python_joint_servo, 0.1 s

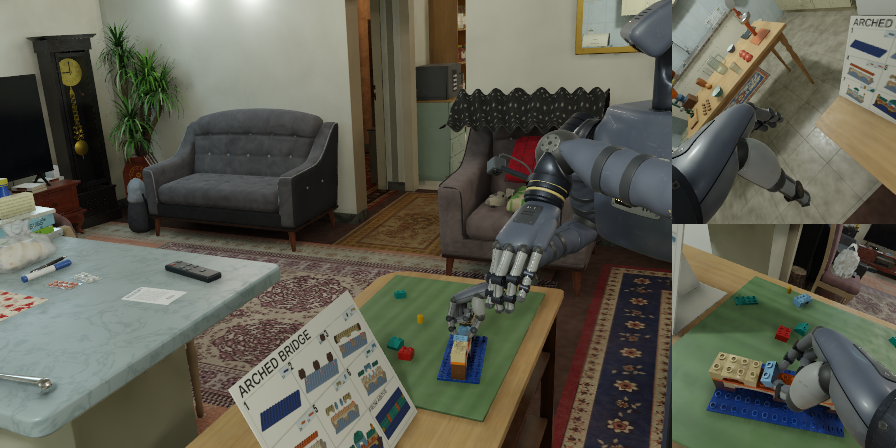R joints -35 24 -6 131 -17 -58 83, 361 -280 82, 31 23 -92, 68 -73 5, 6, tips 13 32 122, 16 62 124, 6 45 64, -10 41 58, -22 42 52. L joints 95 41 -81 118 61 -105 95, 532 162 395, 0 0 -100, -91 -42 0, 96, tips 15 12 123, 21 -106 124, 4 -106 125, -13 -107 122, -28 -104 102. Torso joints 729. Base. Camera 1082 935 792, -31 -90 -29, -94 35 -6
right.servo_j([-0.618, 0.423, -0.099, 2.288, -0.300, -1.019, 1.452])
right.gripper.move(0.006)
right.move_thumb(0.013, 0.032, 0.122)
right.move_index(0.016, 0.062, 0.124)
right.move_middle(0.006, 0.045, 0.064)
right.move_ring(-0.010, 0.041, 0.058)
right.move_little(-0.022, 0.042, 0.052)
left.servo_j([1.652, 0.716, -1.417, 2.065, 1.059, -1.826, 1.666])
left.gripper.move(0.096)
left.move_thumb(0.015, 0.012, 0.123)
left.move_index(0.021, -0.106, 0.124)
left.move_middle(0.004, -0.106, 0.125)
left.move_ring(-0.013, -0.107, 0.122)
left.move_little(-0.028, -0.104, 0.102)
torso.move(0.729)
base.move(0.000, 0.000, 0.000)

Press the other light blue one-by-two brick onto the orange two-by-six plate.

right.servo_j([-0.616, 0.421, -0.101, 2.288, -0.302, -1.021, 1.451])
right.gripper.move(0.034)
right.move_thumb(0.015, 0.011, 0.124)
right.move_index(0.015, 0.081, 0.125)
right.move_middle(0.006, 0.044, 0.074)
right.move_ring(-0.010, 0.040, 0.066)
right.move_little(-0.021, 0.039, 0.058)
